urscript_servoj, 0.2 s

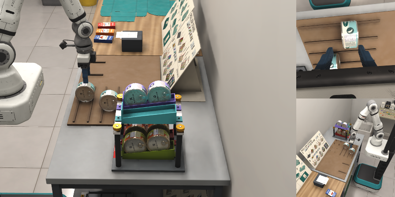R joints -28 20 140 -1 20 28, 359 155 135, 1 0 -100, 0 100 0, 57. Torso joints 610. Base. Camera 616 -1439 1044, 0 84 -54, 100 0 1
servoj([-0.4800, 0.3490, 2.4404, -0.0147, 0.3487, 0.4972])
rq_move(123)
set_torso([0.610])
set_base([0.000, 0.000, 0.0000])

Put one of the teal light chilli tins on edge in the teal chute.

servoj([-0.5282, 0.3675, 2.4556, 0.0012, 0.3133, 0.5304])
set_base([0.000, 0.000, -0.0001])
